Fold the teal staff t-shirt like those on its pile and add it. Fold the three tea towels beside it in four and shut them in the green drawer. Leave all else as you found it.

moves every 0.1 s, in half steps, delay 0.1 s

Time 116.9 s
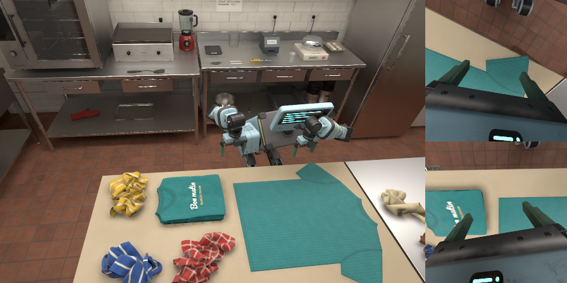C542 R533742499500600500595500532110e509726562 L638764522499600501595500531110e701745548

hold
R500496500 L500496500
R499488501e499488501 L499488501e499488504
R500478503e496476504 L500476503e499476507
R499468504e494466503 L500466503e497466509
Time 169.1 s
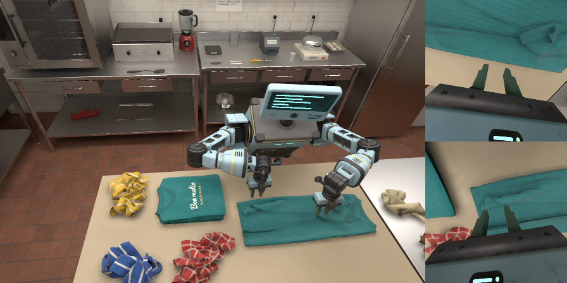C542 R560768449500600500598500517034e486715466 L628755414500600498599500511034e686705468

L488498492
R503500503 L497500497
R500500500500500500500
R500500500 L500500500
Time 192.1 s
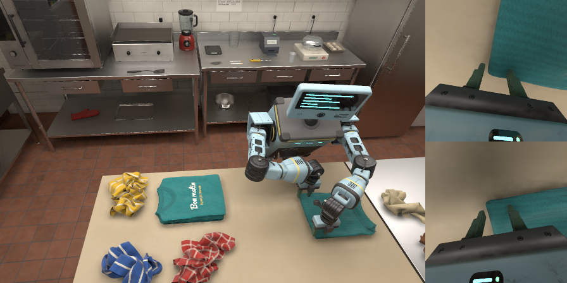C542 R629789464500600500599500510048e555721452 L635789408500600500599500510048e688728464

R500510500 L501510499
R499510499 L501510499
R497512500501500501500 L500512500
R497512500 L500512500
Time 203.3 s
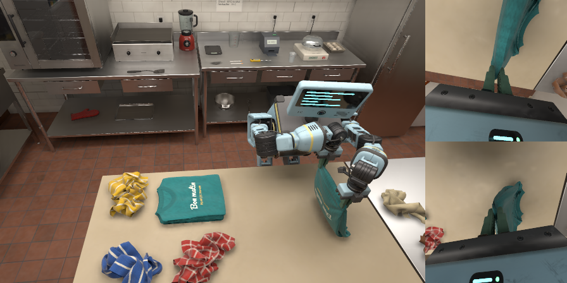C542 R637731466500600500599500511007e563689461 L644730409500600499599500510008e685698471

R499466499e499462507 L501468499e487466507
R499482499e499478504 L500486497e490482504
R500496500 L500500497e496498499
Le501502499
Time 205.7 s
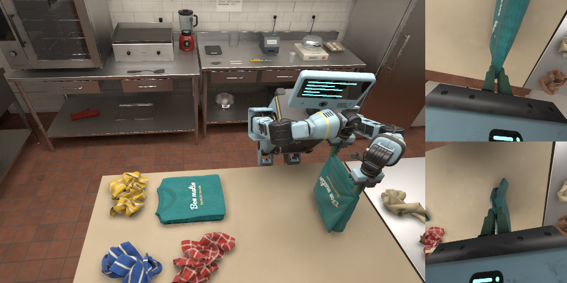C542 R651720475499600500599501510007e577677465 L657720418500600499599500511008e707687473

hold
hold
hold
hold
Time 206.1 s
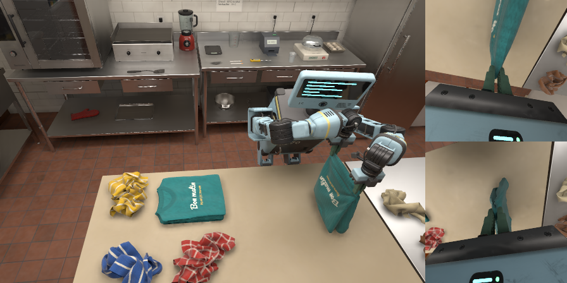C542 R651720476499600500599501510007e577677465 L658720419500600500599500511008e707687473

R500496500 L497494500
R501482501499500499500e503504491 L499480501e494488500
R500464503e508500488 L499460501e496476502
R500450503e508486494 L501448501497500500500e493464504
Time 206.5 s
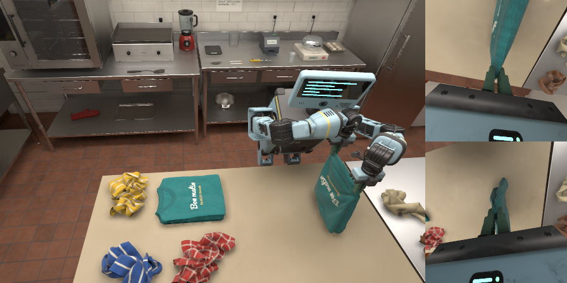C542 R651718476500600500599500510007e578677464 L657718419500600500599500511008e707686473

R500444503499500499500e508480500 L501442501e487462507
R500452503e507478501 L501452501e486466506
R500458503e504474504 L499456501e487462507
R500458500e503470508 L497458500e486458512
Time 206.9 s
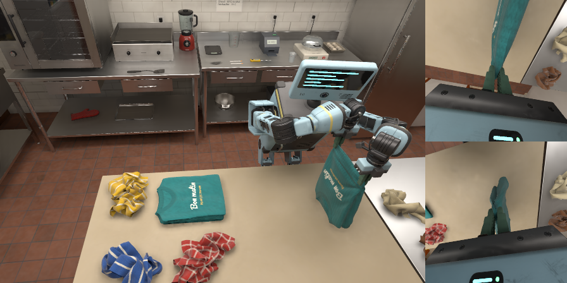C542 R651707476500600499599500511007e579673464 L658706419500600499599500511008e704678475

R500462500e502470510 L500460500e486460512
R500464500e503474508 L500464500e485464513
R500470500e503480508 L500470500e485468513
R500476500e504488507 L500480497e480476512
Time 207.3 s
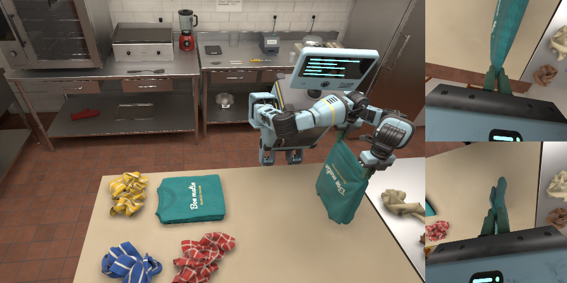C542 R651698476500600499599500511007e580666466 L657696419500600498599500511008e701669478

R501484496503502500500e502492510 L500490494e478476515
R501498496e502504504 L500506494503500500500
R500508497e503514497
R500508497501500501500
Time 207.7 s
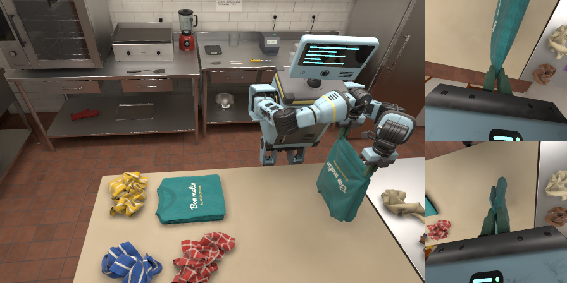C542 R652694476500600500599500510007e580665468 L657693419500600499599500511008e696664481

hold
hold
hold
hold
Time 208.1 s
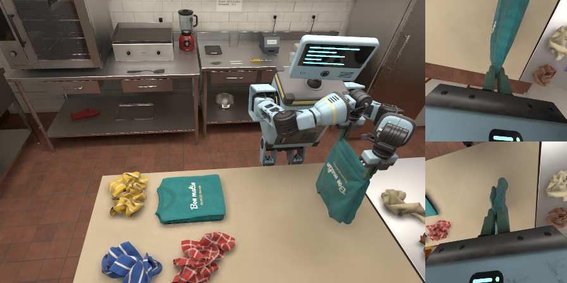C542 R652695476500600500599500510007e581667467 L657695419500600500599500511008e696665480

L501498499
hold
hold
hold
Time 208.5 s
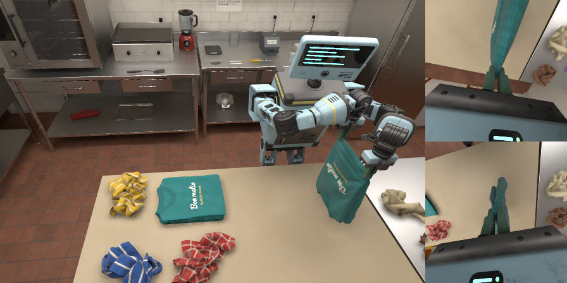C542 R652695475500600500599500510007e581666467 L657695419500600500599500511008e697665480

R499498501
hold
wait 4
B500498500
B499496500
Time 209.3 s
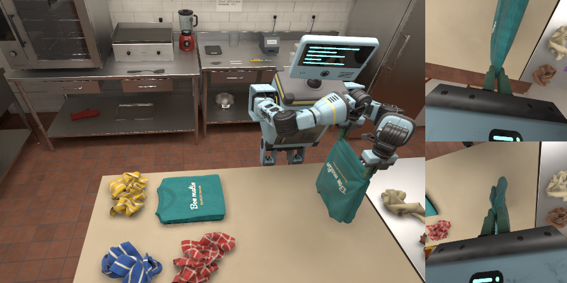C542 R651695476500600500599500510007e581666467 L657695419500600500599500511008e697665480

B499495500
B499494500
B499492500
B499490500
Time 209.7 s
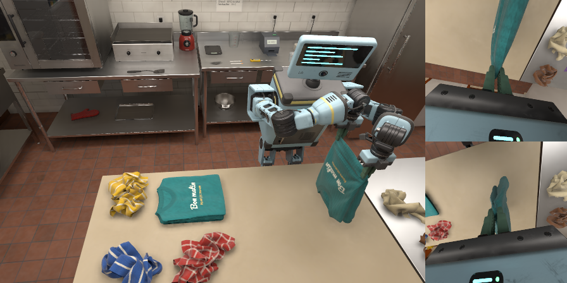C542 R649695476500600500599500510007e579666467 L655695419500600500599500511008e695665480

B498488500
B498487500
B498486500
B498484500
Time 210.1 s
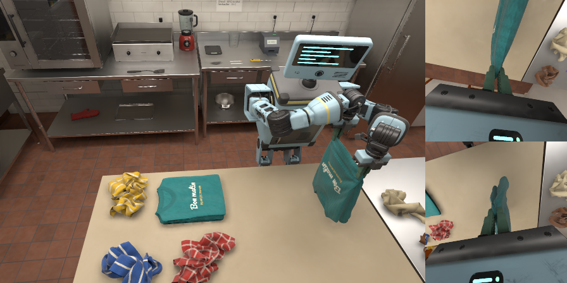C542 R644695476500600500599500510007e573666467 L650695419500600500599500511008e689665480

B498483500
B497481499
B497480499
B497479500
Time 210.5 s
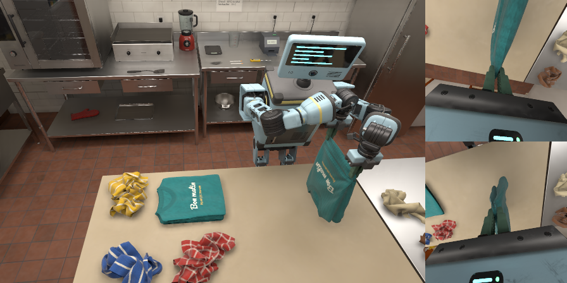C542 R637695476500600500599500510007e566666468 L643695419500600500599500511008e682665481

B497477500
B496476500
B496474500
B496473500
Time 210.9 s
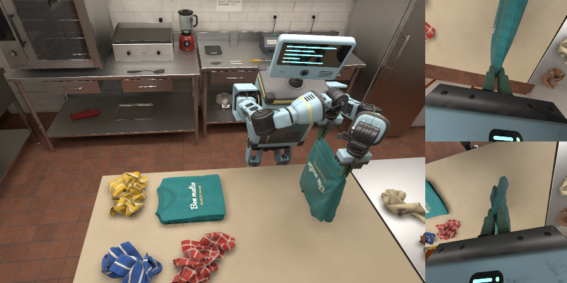C542 R626695476500600500599500510007e556666468 L632695419500600500599500511008e672665481

B496472500
B496471499
B496470499
B495469500
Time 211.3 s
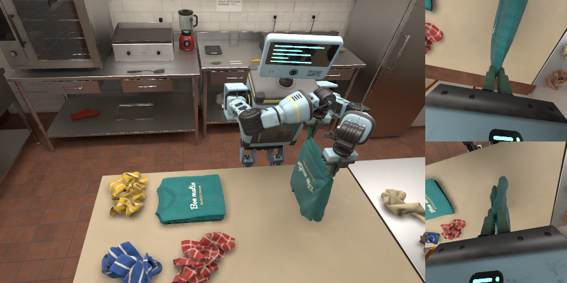C542 R614695477500600500600500510007e543666469 L620695420500600500599500511008e659665481

B495468500
B495467500
B495466500
B495466499
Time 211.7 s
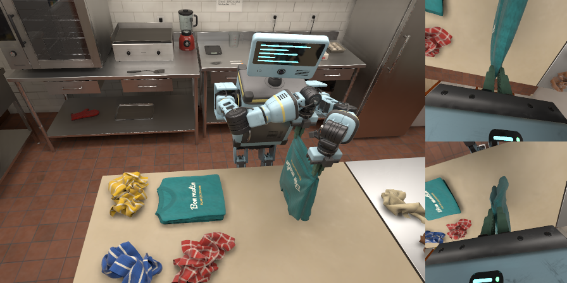C542 R597695478500600500600500510007e525666470 L603695421500600500599500511008e641665482

B495465499
B495464500
B495463500
B495462500
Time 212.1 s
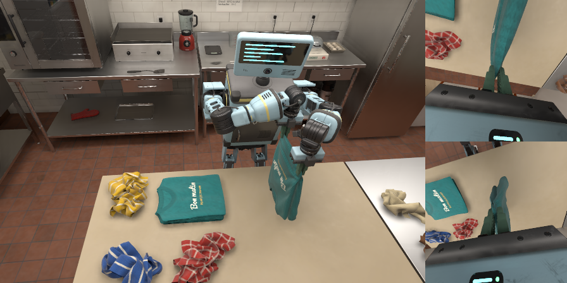C542 R583695478500600500600500510007e512666470 L589695421500600500599500510008e628665483

B494461500
B494461499
B494461499
B494461500
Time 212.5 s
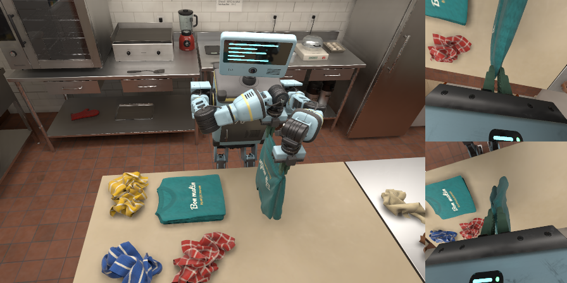C542 R566695479500600500600500510007e495666471 L572695422500600500599500510008e611665483

B494460500
B494460499
B494460499
B494460500
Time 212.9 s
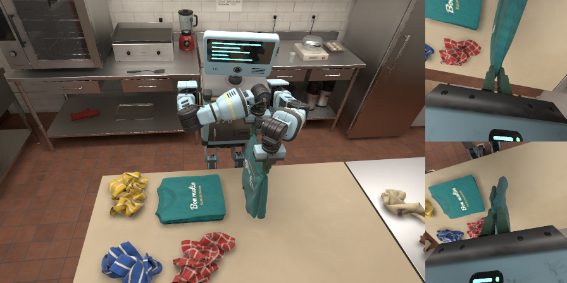C542 R548695480500600500600500509007e477666472 L554695423500600500599500510008e593665484

B495460500
B495460500
B494460500
B494460499
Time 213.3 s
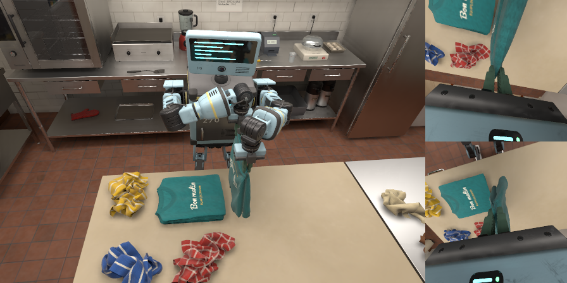C542 R530695481500600500600500509007e459666473 L536695424500600500599500510008e575665485

B494460499
B494460500
B494461500
B494461500
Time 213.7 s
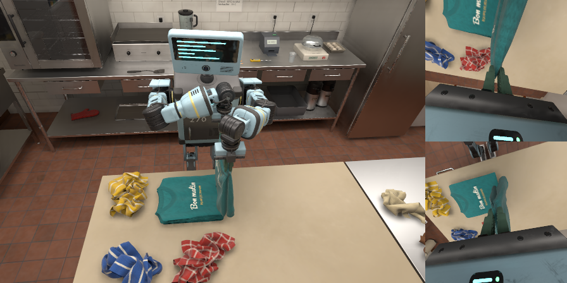C542 R511695482500600500600500509007e441666474 L517695425500600500599500510008e557665486

B495462499
B495462499
B495462500
B494463500
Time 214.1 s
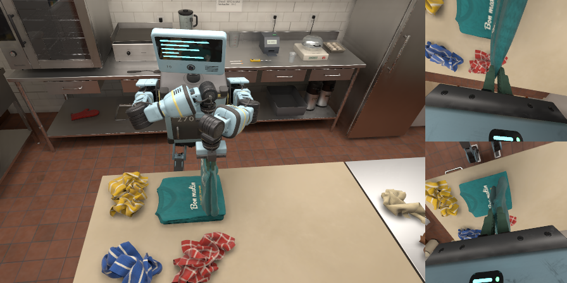C542 R494695482500600500600500509007e423666475 L500695425500600500600500510008e540665486

B494464500
B495465500
B495466499
B495467499
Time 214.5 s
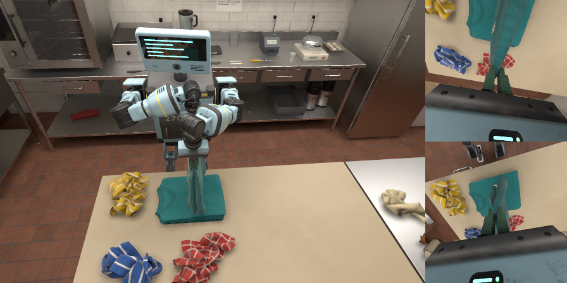C542 R478695483500600500600500509007e407666475 L483695426500600500600500510008e523665487

B495468500
B496468500
B496469500
B496471500
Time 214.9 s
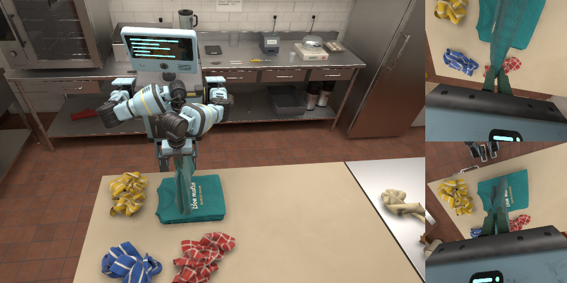C542 R463695484500600500600500509007e392666476 L468695427500600500600500510008e508665488

B496472500
B496472499
B496474499
B496475500
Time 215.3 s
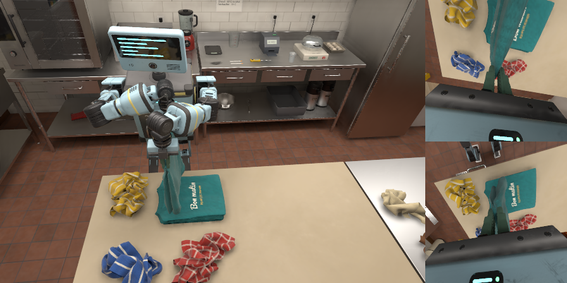C542 R450695484500600500600500509007e379666477 L456695427500600500600500510008e495665488

B496476500
B497478500
B497479500
B497481500
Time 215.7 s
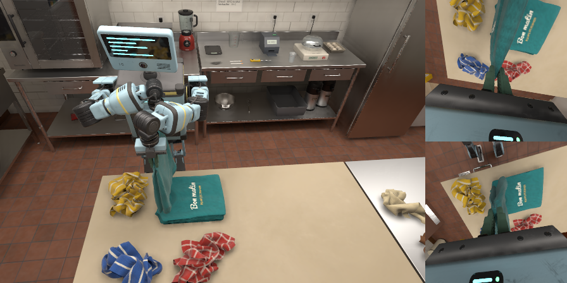C542 R439695485500600500600500509007e368666478 L444695428500600500600500510008e485665489

B497482500
B498483500
B498485500
B498487499
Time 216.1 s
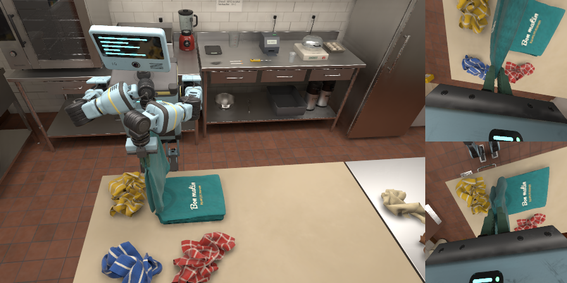C542 R431695486500600500600500509007e360666478 L436695429500600500600500510008e476665489

B498488499
B499489500
B499491500
B499493500
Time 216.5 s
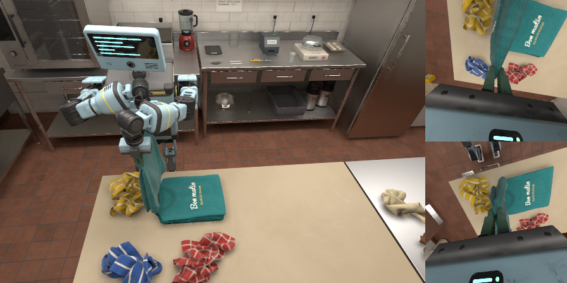C542 R425695486500600500600500509007e354666478 L431695429500600500600500509008e471665489

B499494500
B499495500
hold
hold
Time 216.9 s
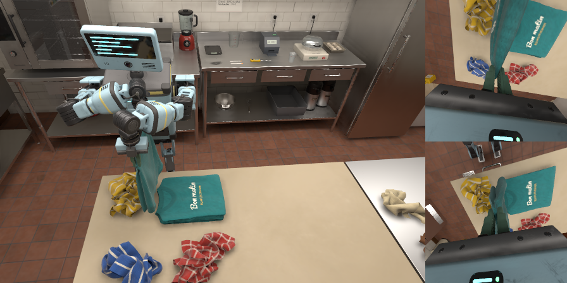C542 R423695486500600500600500509007e352666479 L428695429500600500600500509008e468665490

hold
hold
hold
hold
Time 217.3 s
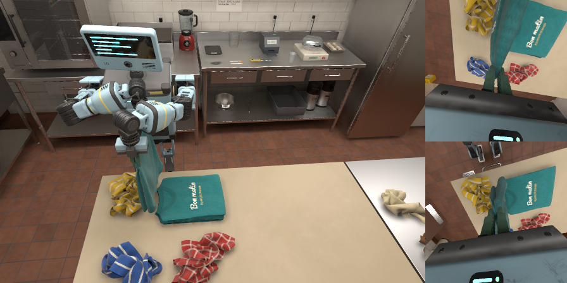C542 R423695486500600500600500509007e352666479 L428695429500600500600500509008e468665490

hold
hold
hold
hold
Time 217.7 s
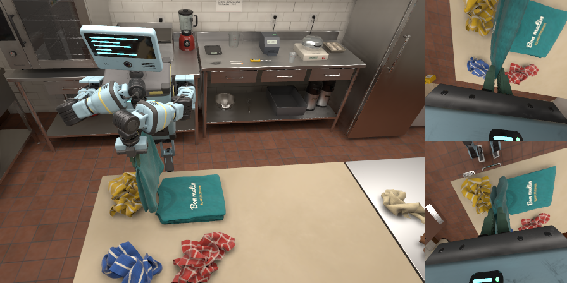C542 R422695486500600500600500509007e352666479 L428695429500600500600500509008e468665490

hold
hold
hold
hold
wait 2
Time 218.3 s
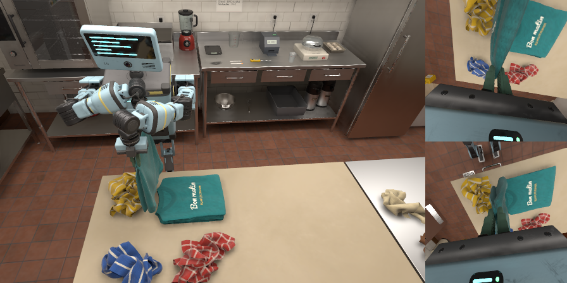C542 R422695486500600500600500509007e352666479 L428695429500600500600500509008e468665490

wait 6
R500508497 L500508497
R500518494e492496500 L503518494
R500528492500498500500e487490502 L505528491500498500500
R500532492e486486503 L505534491
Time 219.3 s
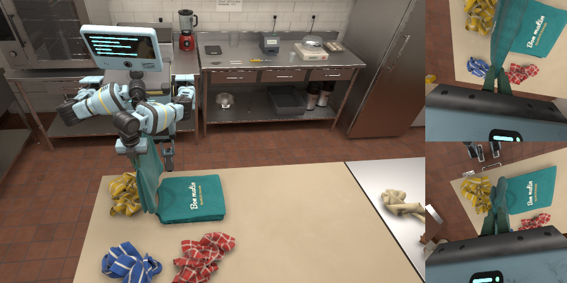C542 R422697485500600500600500509007e351666478 L428697428500600500600500509008e468666489

R503538494500498500500e487492502 L504538493
R504538496500498500500e494506497 L506538494
R510536498e504514496 L513536498
R518534501e513516495 L518534501
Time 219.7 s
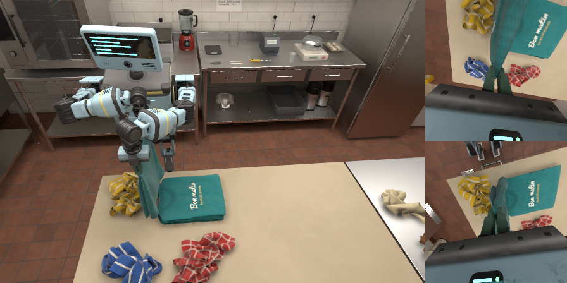C542 R423705484500600500599500510007e349665479 L429705427500600500599500510008e471670488

R527528504e521514498 L526528502
R531522505e527510501 L533522503
R536516506e531504505 L535514503
R538516506 L537516505
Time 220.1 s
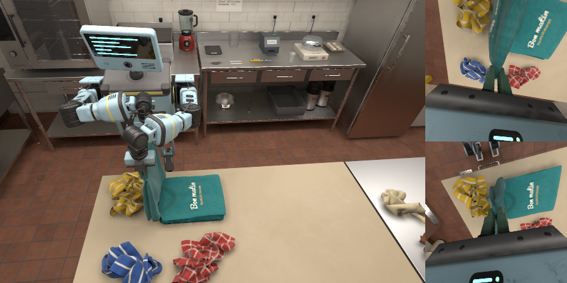C542 R428711484500600500599500510007e353668478 L434711427500600500599500510008e479674488

R538514506 L537516505
R536516506 L537518505500498500500
R534518505 L535518503
R534518505 L534518502
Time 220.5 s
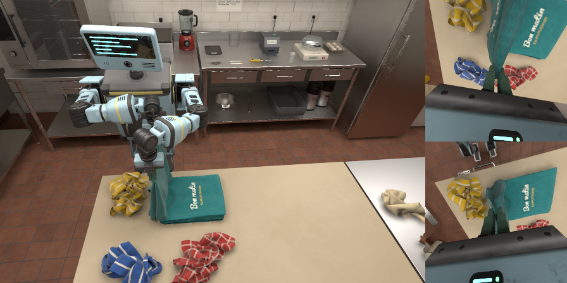C542 R436715485499600500599501510007e361670479 L443715428500600500599500511008e487676489

R534520505 L534518502
R534520505 L533518503
R527516504 L527516504
R518512504 L520512502
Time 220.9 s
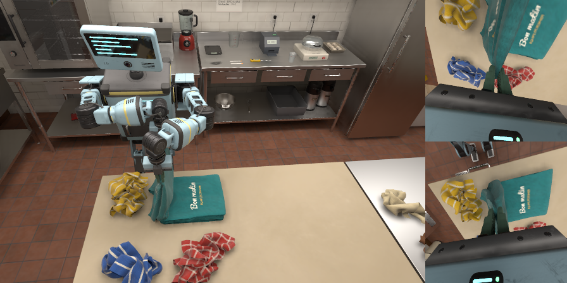C542 R444719486499600500599501510007e369672481 L450719429500600500599500511008e494679491

R509506503 L510506501
hold
hold
R500500500
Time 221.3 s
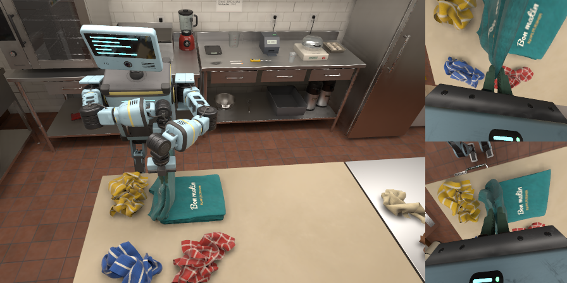C542 R446721486499600500599501510007e371673482 L453721429500600500599500511008e496680491

hold
hold
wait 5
R497500500 L497500500
R494500500 L496500499 B500502500
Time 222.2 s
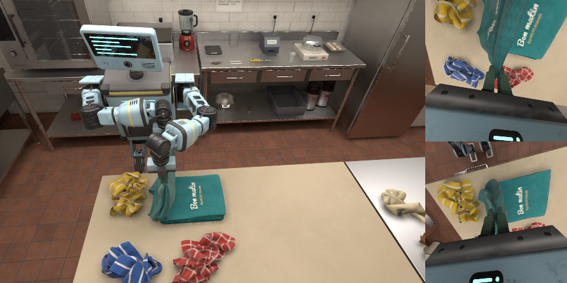C542 R447721486499600500599501510007e371673482 L453721429500600500599500511008e496680491

R492498500 L491500497 B500504500
R492498500 L490500499 B500505500
R490500499 L487500499 B500507501
R483500498501500499500 L483500498 B500508501
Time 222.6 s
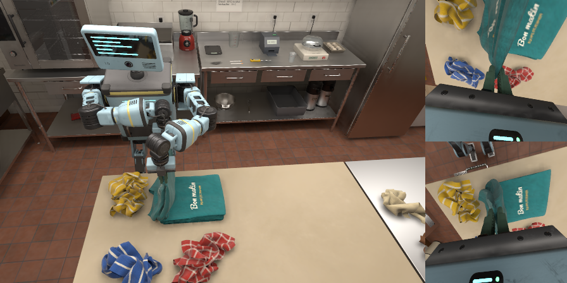C542 R446721486500600500599500510007e371673481 L452721429500600500599500511008e496680491

R482500499 L480500498 B500509500
R479500499500500500500 L477500498 B501510500
R476500499 L474498498 B501512501
R474500498 L476500496 B500513501
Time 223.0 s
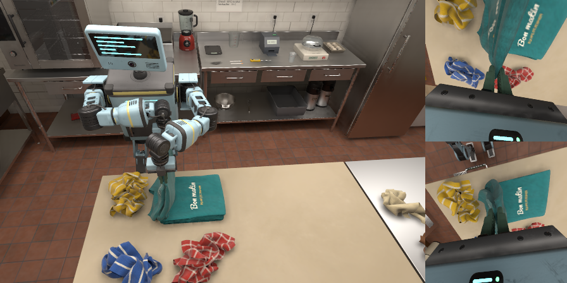C542 R446721486500600500599500511007e371673480 L452721429500600500599500511008e497680490

R473500496e473494494 L474500498500502500500 B500513501
R470498499 L470500499 B500514501
R469498498 L466498498 B500515501
R469500495 L467500497 B501516501
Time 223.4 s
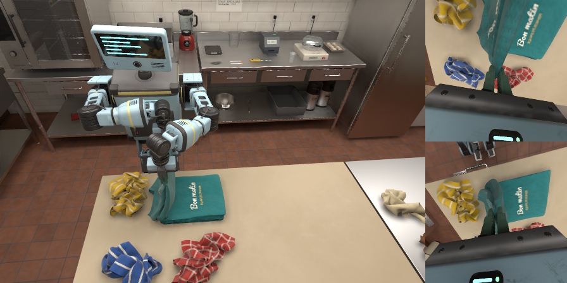C542 R446721486500600500599500511007e371673479 L453721429500600500599500511008e498679490

R467500497 L467500497 B501516501
R467500497 L466500495 B500516501
R467500497500502500500 L465500497 B500516501
R466498498 L466498498 B500516500
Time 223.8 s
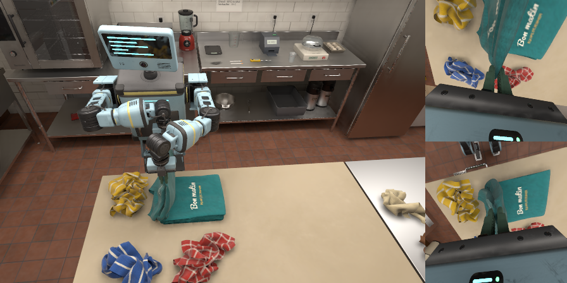C542 R446721486500600500599500511007e371673477 L453721429500600500599500511008e499679489

R466500498 L467498497 B501516500
R467500497 L467500497 B501516501
R469500495 L467502497 B500515501
R472500498 L469500498499502501500 B500515501
